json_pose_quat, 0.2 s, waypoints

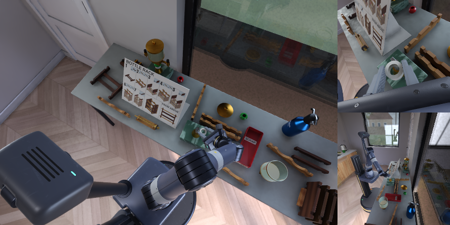R 438 32 994, 13 73 -67, 98 -19 -1, 36. Base. Camera 138 -47 1934, 25 29 -92, 68 -73 -4
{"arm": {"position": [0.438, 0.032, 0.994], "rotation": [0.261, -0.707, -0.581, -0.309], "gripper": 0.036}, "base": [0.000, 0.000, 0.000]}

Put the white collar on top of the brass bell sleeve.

{"arm": {"position": [0.442, 0.058, 0.988], "rotation": [0.266, -0.703, -0.582, -0.312], "gripper": 0.026}}
